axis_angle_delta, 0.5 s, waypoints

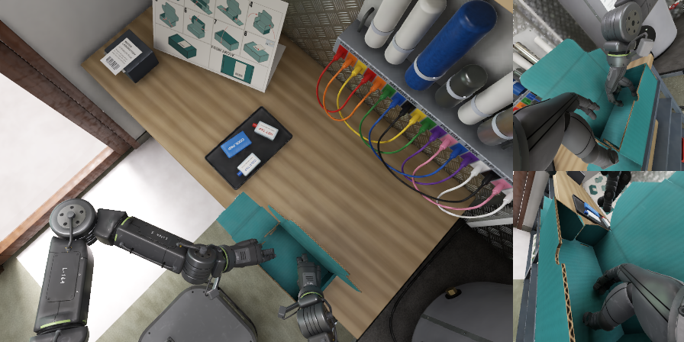R 537 -26 16, 6 1 -100, 72 69 4, 37, tips 13 14 104, 20 64 105, 6 64 105, -8 34 55, -18 33 50. L 475 101 110, 19 -10 -98, -78 58 -21, 66, tips 13 -2 104, 20 -87 105, 5 -75 105, -8 -34 54, -18 -33 48. Base. Camera 492 118 1059, 16 15 -98, 70 -72 0

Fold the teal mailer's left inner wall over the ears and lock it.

right position: 0.0 0.0 -1.4; rotation: 0.76 -0.58 -0.29 0.9; gripper: 3.6; thumb: 0.9 0.1 0.1; index: 0.0 0.0 0.0; middle: 0.0 0.0 0.0; ring: 0.0 0.0 0.0; little: 0.0 0.0 0.0
left position: 0.3 3.4 -0.1; rotation: 0.12 0.00 -0.99 23.8; gripper: 6.0; thumb: 0.0 -0.2 0.0; index: 0.0 0.9 0.0; middle: 0.0 0.0 0.0; ring: 0.0 0.0 0.1; little: 0.0 0.0 0.3
base: 0.0 0.0 0.0
